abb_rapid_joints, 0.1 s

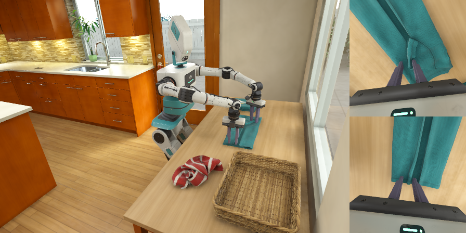R joints 100 40 -117 85 100 -70 -48, 522 -250 807, 0 0 -100, 100 -1 0, 32. L joints 89 6 -102 44 -82 80 -81, 607 86 814, 0 -1 -100, -88 48 -1, 32. Torso joints 306. Base. Camera 750 -1447 1558, -42 80 -42, 90 43 -8
T_ROB_R: MoveAbsJ [99.8,39.7,-116.9,85.1,100.0,-70.1,-47.8], vmax, fine, tool0;
T_ROB_R: g_MoveTo 32.5;
T_ROB_L: MoveAbsJ [88.7,5.9,-102.2,44.1,-81.8,80.2,-81.0], vmax, fine, tool0;
T_ROB_L: g_MoveTo 32.5;
Set_torso [305.7];
Set_base [0.0,0.0,0.0];

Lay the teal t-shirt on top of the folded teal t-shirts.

T_ROB_R: MoveAbsJ [99.3,38.1,-116.2,81.6,100.9,-71.1,-49.3], vmax, fine, tool0;
T_ROB_L: MoveAbsJ [88.1,1.2,-101.7,35.1,-81.3,81.7,-85.2], vmax, fine, tool0;
Set_base [-0.2,0.0,0.0];
